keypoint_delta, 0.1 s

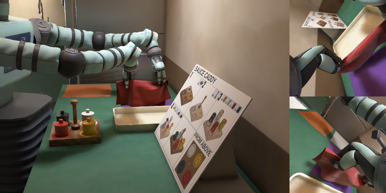R -73 360 1335, -3 99 14, -1 -14 99, 0, tips 14 28 104, 17 40 105, 3 37 105. L 73 348 1357, 16 98 11, -38 -4 93, 0, tips 12 -32 103, 19 -40 105, 4 -42 104. Base. Camera 483, 0 29 96, 100 -1 0

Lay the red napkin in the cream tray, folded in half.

R515507483501500501502500501t501515495i499489495m501496497 L513510482505498503505498503t502489496i497511495m500503499 B500500500
